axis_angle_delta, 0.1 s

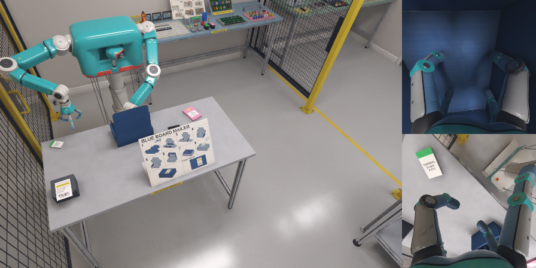R 339 -352 1003, 1 -1 -100, 4 100 -1, 46, tips 0 -29 111, 96 0 109, 0 30 111, -95 0 110. L 490 -7 872, 10 0 -100, 71 70 7, 99, tips 0 56 123, 56 0 123, 0 -56 123, -56 0 123. Base. Camera 1720 -200 2185, -59 33 -74, 44 90 5

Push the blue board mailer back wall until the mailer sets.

right position: 0.1 0.0 0.0; gripper: 4.6; thumb: 0.0 -0.1 0.0; index: 0.1 0.0 -0.1; middle: 0.0 0.0 0.0; ring: -0.3 0.0 -0.3
left position: 0.1 0.0 0.0; gripper: 9.9; thumb: 0.0 0.0 0.0; index: 0.0 0.0 0.0; middle: 0.0 0.0 0.0; ring: 0.0 0.0 0.0
base: 0.4 0.0 0.0
